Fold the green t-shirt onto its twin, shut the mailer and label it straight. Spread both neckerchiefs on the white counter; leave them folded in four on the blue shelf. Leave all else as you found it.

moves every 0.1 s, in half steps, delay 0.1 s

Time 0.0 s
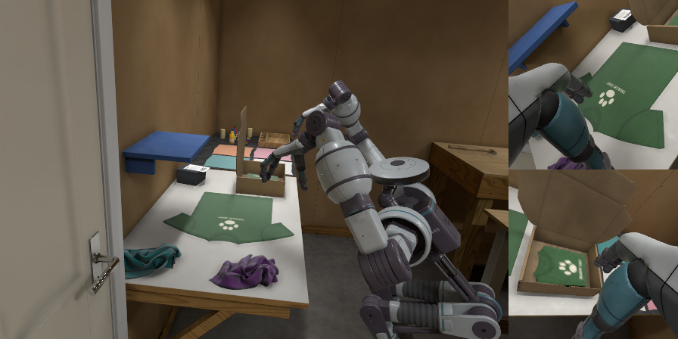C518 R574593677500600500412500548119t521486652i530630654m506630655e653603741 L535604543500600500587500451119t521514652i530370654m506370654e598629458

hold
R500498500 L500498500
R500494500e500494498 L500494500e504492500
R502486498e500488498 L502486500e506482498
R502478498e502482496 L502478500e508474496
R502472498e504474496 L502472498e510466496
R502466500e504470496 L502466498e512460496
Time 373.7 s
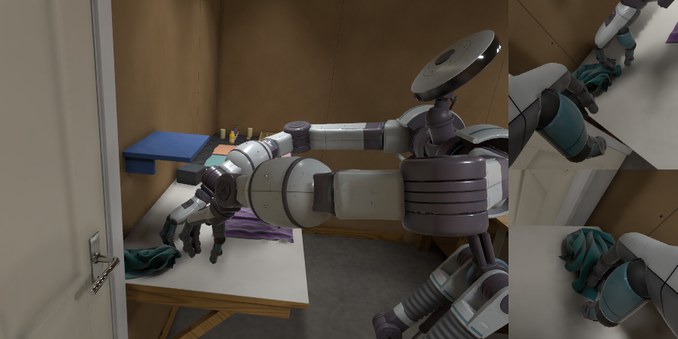C518 R449660517490599494415488448028t521534653i530582654m506582654e552581615 L476632464500600499583500444042t522473653i530410655m506411654e574544373

R502502502505504490500
R504502502507504485500
R504502504509504485500
R504502504509504487500
R502504504507504489500
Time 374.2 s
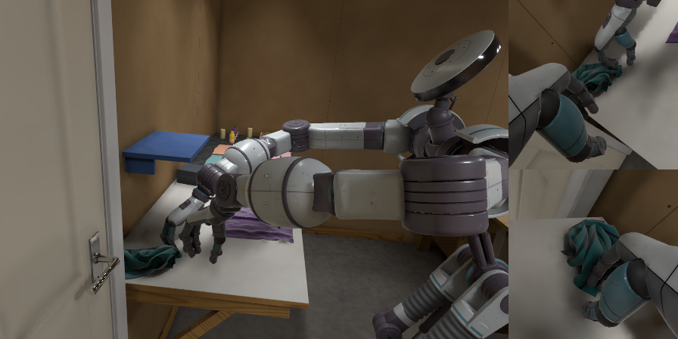C518 R450660518500600500413500450028t521534653i530582654m506582654e551579612 L476632464500600499583499444042t522473653i530410655m506411654e574544373

R502506502
hold
R502506502502500498500
hold
R500506500
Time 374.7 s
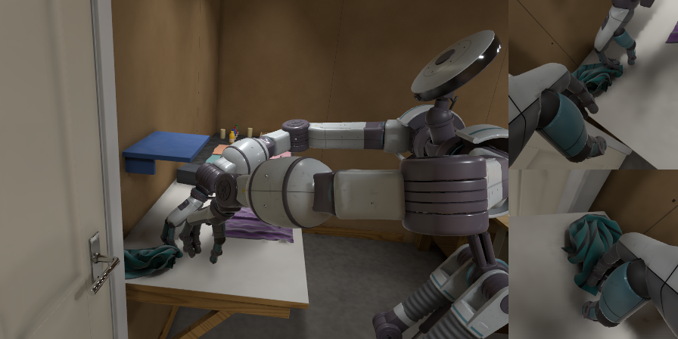C518 R451661518504600502413505452028t521534653i530582654m506582654e549578609 L476632464500600499583500444042t522473653i530410655m506411654e574544373

Ri500500501
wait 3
R502506502
R506506504500502500500
R510506505
R515506507500502498500
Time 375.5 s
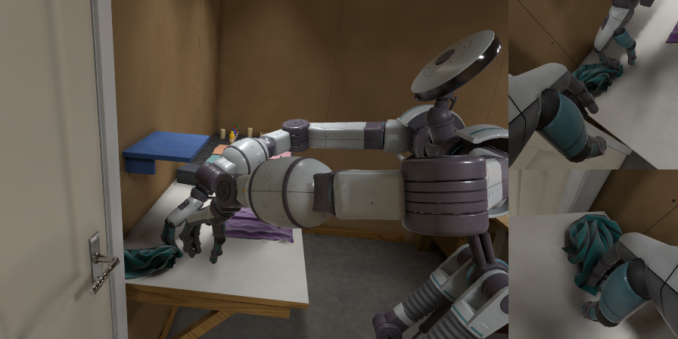C518 R451661518504600502412505452028t521534653i530582655m506582654e550578610 L476632464500600500583500444042t522473653i530410655m506411654e574544373

R519504507500504498500
R525504508502504500500
R529504510502504500500
R529504512500506498500i500500499
R529504512500506498500
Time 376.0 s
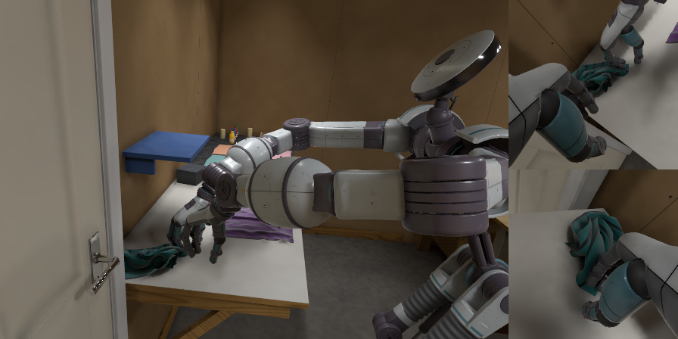C518 R456660520504600502411505455028t521534653i530582655m506582654e552578615 L476632464500600500583500444042t522473653i530410655m506411654e574544373

R529504512500506498500
R529502512502506500500
R529502512502504500500
R529502512500504498500
R529502510500506498500
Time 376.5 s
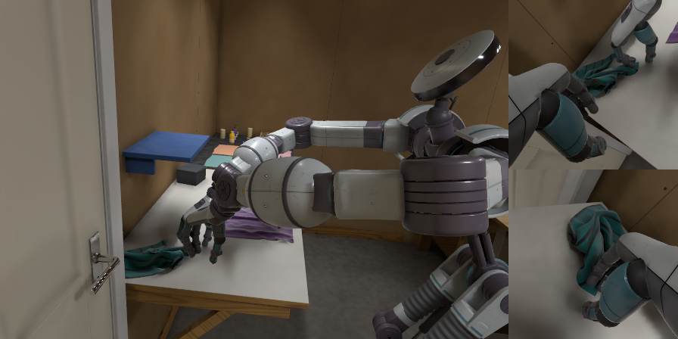C518 R464661523504600502409505460028t521534653i530582654m506582654e555578621 L476632464500600500583500444042t522473653i530410655m506411654e574544373

R529504510500506498500i501500501
R529504510500506500500
R527504510
R525504510502504498500
R521504509502504498500
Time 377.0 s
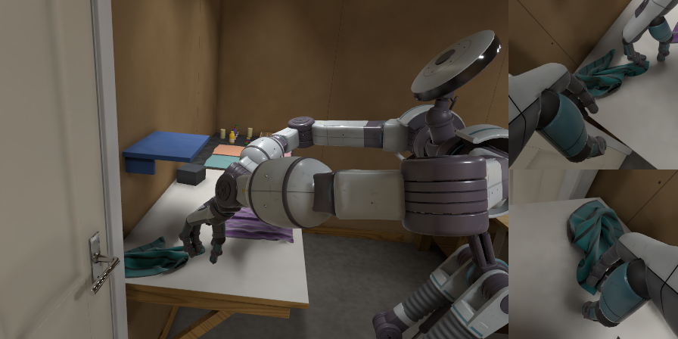C518 R471661526504600501407504464028t521534653i531583655m506582654e558578627 L476632464500600500583500444042t522473653i530410655m506411654e574544373

R514504505i499500500
R510504503500502498500
Ri499499500
hold
hold
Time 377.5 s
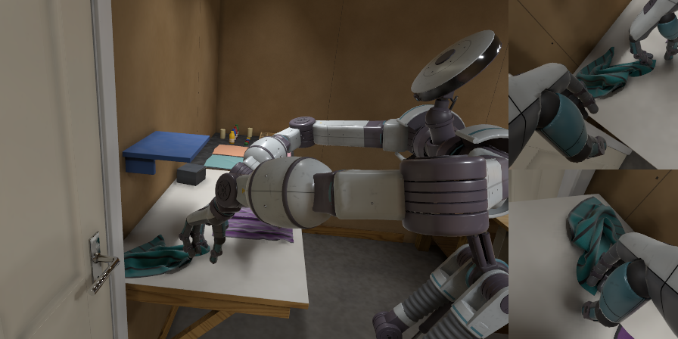C518 R475661527505600501406505466028t521534653i530582655m506582654e559579629 L476632464500600500583500444042t522473653i530410655m506411654e574544373

hold
R502504500i500500499
R506504500
R512502497502502500500
R518502495502504500500
R522502492500506500500
R527502490500508498500i501501501
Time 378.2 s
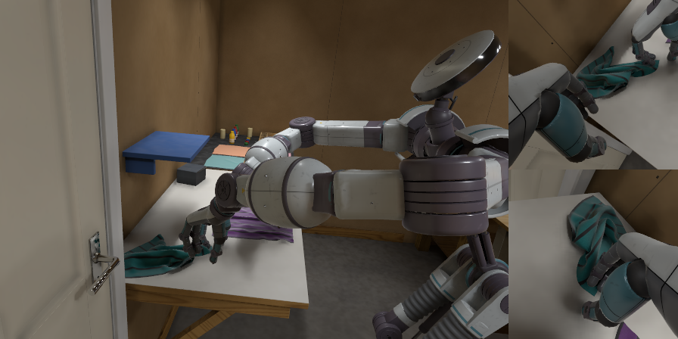C518 R477661527505600502405505468028t521534653i529582654m506582654e560579630 L476632464500600499583500444042t522473653i530410655m506411654e574544373

R531502490500508498500m499501501
R537502485500508498500
R541504485502510500500
R545504483502510500500
R547504483500510498500m501500499
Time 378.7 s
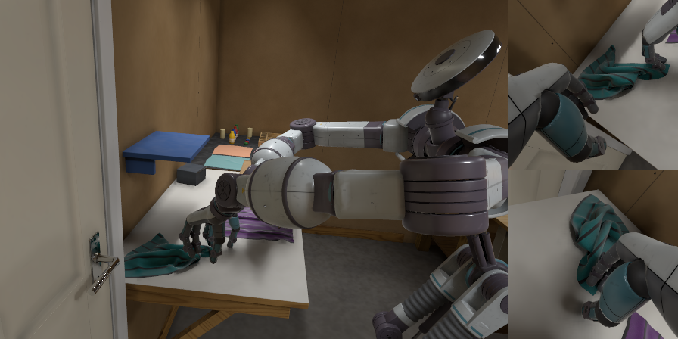C518 R486661524505600501403505476029t521534653i530583655m505583655e561581631 L476632464500600500583500444042t522473653i530410655m506411654e574544373

R549502483500510498500
R549502481502512498500i499499500
R547502479502510498500
R547502479502508498500
R549502481500508500500
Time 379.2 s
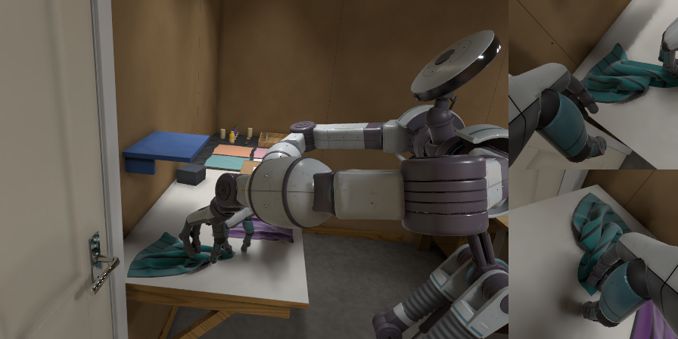C518 R498661519505600501401505485028t521534653i530582655m506583654e561584630 L476632464500600499583500444042t522473653i530410655m506411654e574544373

R549502481500508500500
R547502479502506498500
R547502479502506498500i501500500
R547502479500506498500
R547502479500506500500
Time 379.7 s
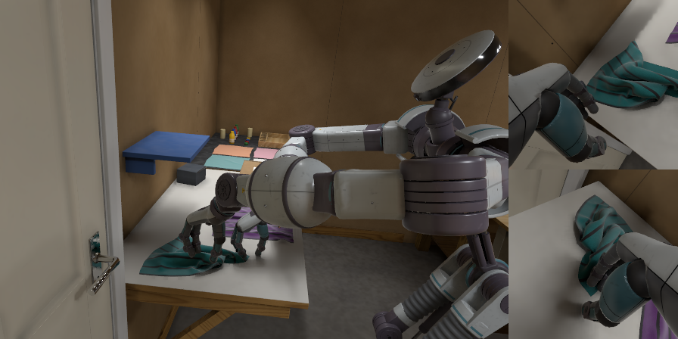C518 R510661514505600501400505492028t521534653i530582655m506583654e560588628 L476632464500600499583500444042t522473653i530410655m506411654e574544373

R546502477502506500500
R546502477502506498500
R546502477500506498500
R546502477500506498500
R546502477500506500500
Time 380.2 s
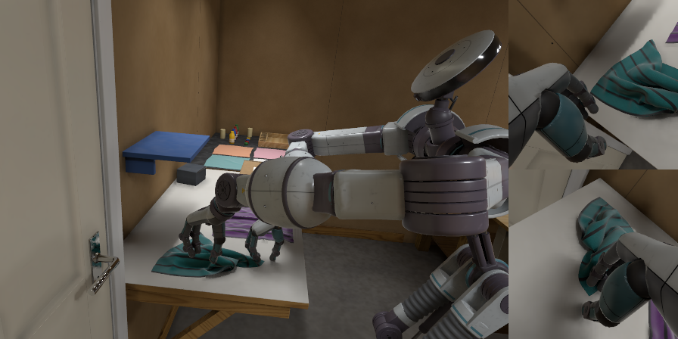C518 R523660508505600500400505498028t521534653i530582655m506583654e559592624 L476632464500600499583500444042t522473653i530410655m506411654e574544373

R544502477502506500500i499500500
R542502477502506498500
R538502477502506498500
R535502482
R531502484500504500500
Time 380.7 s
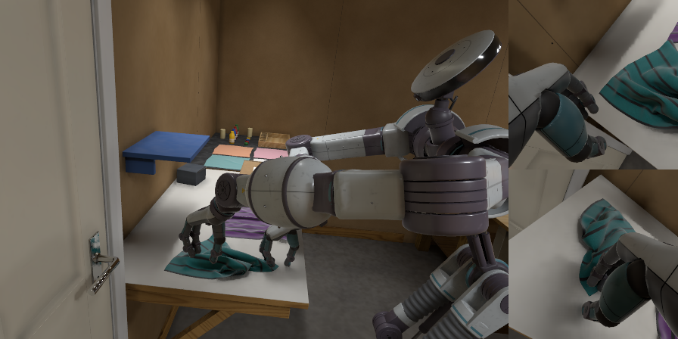C518 R534660502506600500400506503028t521534653i529582655m506583654e557597617 L476632464500600499583499444042t522473653i530410655m506411654e574544373

R527502486
R523502486500504498500i501501500
R517502489
R511502491
R506502496
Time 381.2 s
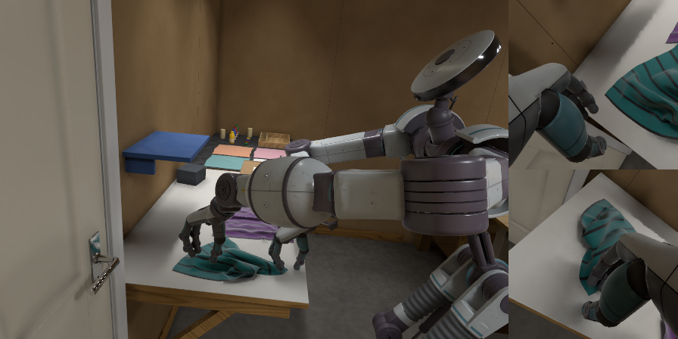C518 R541660499506600500400506507028t521534653i530582654m506583654e556601612 L476632464500600499583500444042t522473653i530410655m506411654e574544373

hold
hold
hold
R498494500i500499500 L498502502
R498484500 L498502506500498500500
R498472500 L499504510500496500500
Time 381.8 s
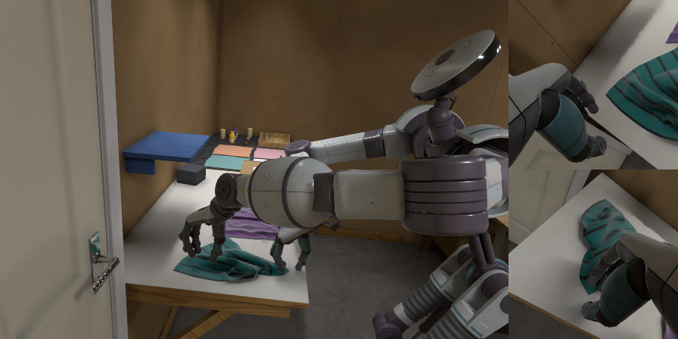C518 R542660498506600500400506507029t521534653i530583655m506583654e556601612 L475633465500600499583500444042t522473653i530410655m506411654e574544373

R500466502e492478499 L497504512500496500500
R500464502500502500500 L497504516500496500500
R498466504500504502500 L495506518500494500500
R495468514500506502500 L493508521500492502500
R492472523502506502500 L493508519500492502500
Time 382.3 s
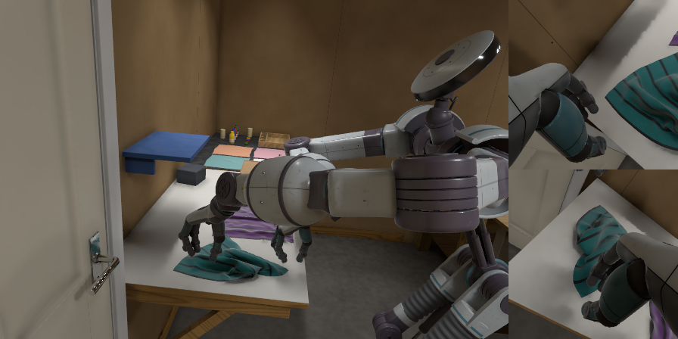C518 R542652499505600500400505508028t521534653i530582654m506583654e555597612 L475634468501600500585499447042t522473653i530410655m506411654e571544376

R493484519502504502500 L497504512
R496494506
hold
L500500500
hold
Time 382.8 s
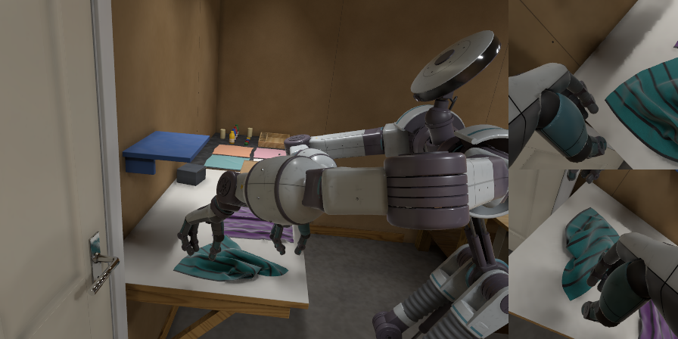C518 R540648502504600500401504511028t521534653i530582654m506583654e555595614 L474635471500600500587500450042t522473653i530410655m506411654e570544377

hold
L500500502
L500500504
hold
hold
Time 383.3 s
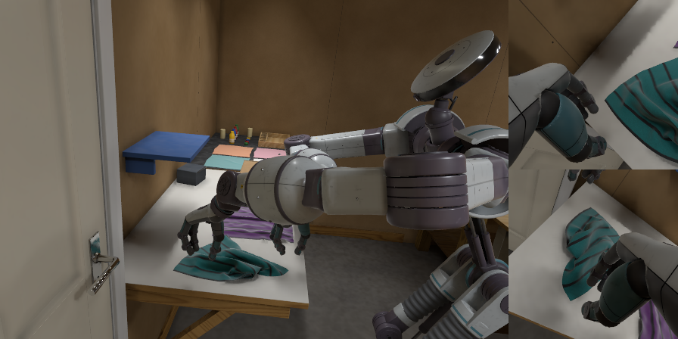C518 R540648502504600500401504511028t521534653i530582654m506583654e555595613 L474635471500600500587500450042t522473653i530410655m506411654e569544378

hold
R492490525500504502500t500496500i500504500m500503500 L497504508500498500500
R483482547500508504500t500493500i500507500m500507500e515480543 L493508517502494500500e487496515
R474480564500510504500e520476557 L492510523500492500500
R473482566500510502500e524478558 L492508525500492500500
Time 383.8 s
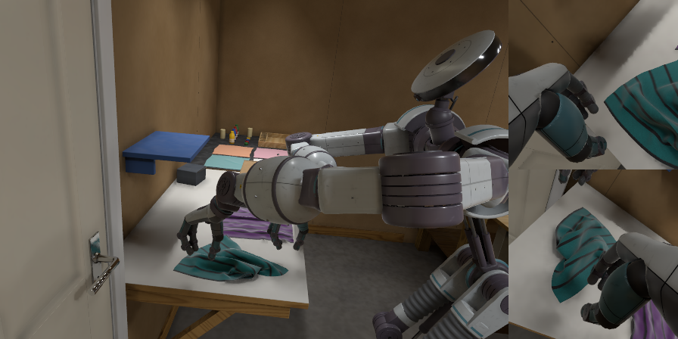C518 R538646508502600500401502515038t521529653i530587655m506587654e556593618 L473636473500600500588500453042t522473653i530410655m506411654e568544379

R472484564500510502500e526482558 L494512523500492500500
R472482560500510504500e526480552 L491508519500492500500
R474486556500510502500e525488544 L493510519500492500500
R474486552500512502500e521488539 L491508521500492502500
R471488550500512500500e520488533 L491510521500492502500
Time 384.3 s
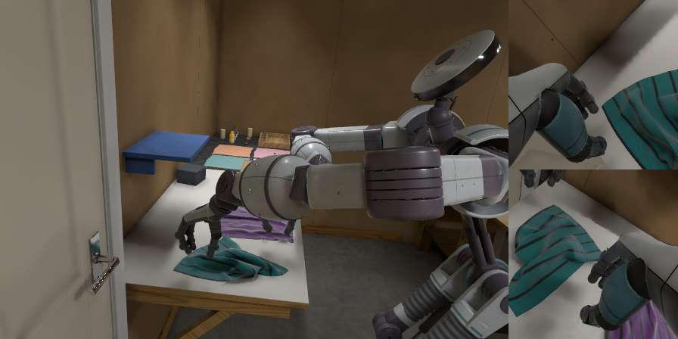C518 R531641524500600500403500523042t521527653i530589655m506590654e563588632 L471638479500600500591500459042t522473653i530410655m506411654e563545384

R469488548502512500500e518486531 L491512519500492500500
R467488548502512500500e518484529 L489510519500492500500
R469490546500512500500e518488529 L489512517500492500500
R469490544500512500500e518490527 L487510515500492500500
R471492540500510502500e516492521 L489508515500492500500
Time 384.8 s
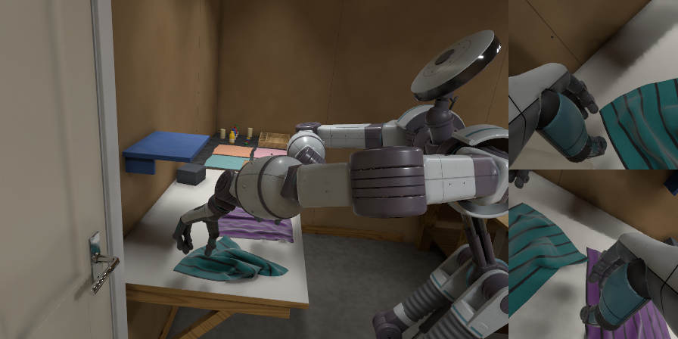C518 R523638537501600500406500534042t521527653i530589655m506590654e568585640 L468641484500600500594500466042t522473653i530410655m506411654e559546389

R474494534500508502500e513492517 L491506513500492502500
R480498529500508500500 L495510508500494500500
R483496521500506500500 L492506507500496500500
R487498517502504500500 L494506504
hold
